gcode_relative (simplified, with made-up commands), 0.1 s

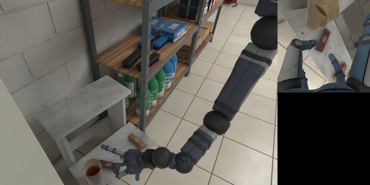R 376 -343 316, 11 -71 -70, -99 -15 0, 50, tips 0 -33 146, 115 0 129, 0 33 147, -113 0 130. Base. Camera 685 -68 1087, -65 -38 -66, -52 86 1

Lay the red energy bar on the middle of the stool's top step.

G91 G1 X0.1 Y3.1 Z-2.5 A0.0 B0.0 C0.0 S50.4
